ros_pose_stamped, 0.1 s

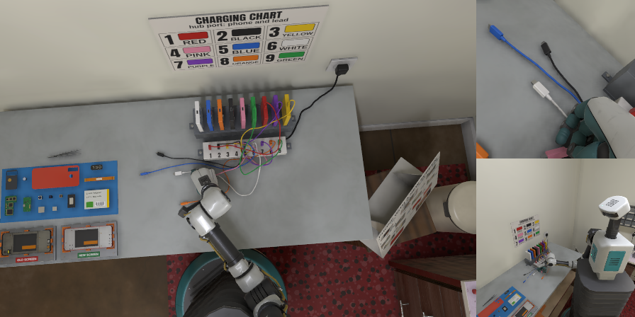R 468 -259 818, -3 12 -99, 97 -25 -5, 11, tips 17 29 107, 18 65 108, 6 44 74, -10 40 66, -22 39 60. Base. Camera 283 -297 2091, 14 -10 -99, -63 -78 -1
pose: {position: {x: 0.4680, y: -0.2593, z: 0.8179}, orientation: {x: -0.790, y: -0.610, z: -0.026, w: 0.054}}
gripper: {position: 0.0108}
thumb: {thumb_x: 0.0173, thumb_y: 0.0288, thumb_z: 0.1066}
index: {index_x: 0.0177, index_y: 0.0654, index_z: 0.1076}
middle: {middle_x: 0.0061, middle_y: 0.0437, middle_z: 0.0743}
ring: {ring_x: -0.0096, ring_y: 0.0400, ring_z: 0.0660}
little: {little_x: -0.0215, little_y: 0.0388, little_z: 0.0597}
base: {forward: 0.0000, left: 0.0000, turn_left: 0.000}

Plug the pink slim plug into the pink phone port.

pose: {position: {x: 0.4680, y: -0.2588, z: 0.8260}, orientation: {x: -0.789, y: -0.612, z: -0.026, w: 0.054}}
thumb: {thumb_x: 0.0173, thumb_y: 0.0289, thumb_z: 0.1066}
index: {index_x: 0.0176, index_y: 0.0653, index_z: 0.1075}
middle: {middle_x: 0.0058, middle_y: 0.0433, middle_z: 0.0746}
ring: {ring_x: -0.0097, ring_y: 0.0399, ring_z: 0.0661}
little: {little_x: -0.0213, little_y: 0.0389, little_z: 0.0599}
base: {forward: 0.0002, left: 0.0002, turn_left: 0.000}
